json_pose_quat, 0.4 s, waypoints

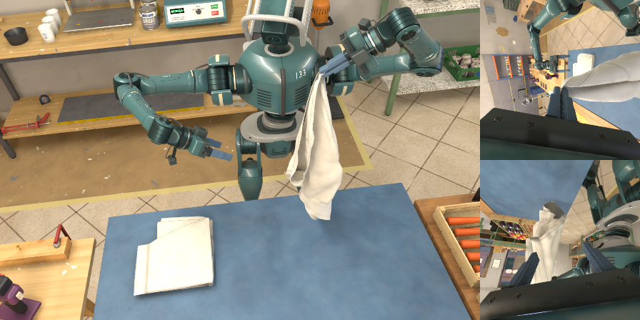R 372 -218 417, -14 79 -60, -90 -35 -27, 85. L 387 75 685, -5 -82 -58, 21 55 -81, 3. Base. Camera 1270 -158 1289, -70 -1 -72, 6 100 -6
{"right": {"position": [0.372, -0.218, 0.417], "rotation": [0.344, -0.770, 0.452, 0.291], "gripper": 0.085}, "left": {"position": [0.387, 0.075, 0.685], "rotation": [0.025, 0.105, 0.881, -0.460], "gripper": 0.003}, "base": [0.000, 0.000, 0.000]}

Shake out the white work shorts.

{"right": {"position": [0.378, -0.214, 0.395], "rotation": [0.378, -0.704, 0.470, 0.374], "gripper": 0.082}, "left": {"position": [0.369, 0.070, 0.683], "rotation": [-0.027, 0.199, 0.863, -0.463], "gripper": 0.004}}
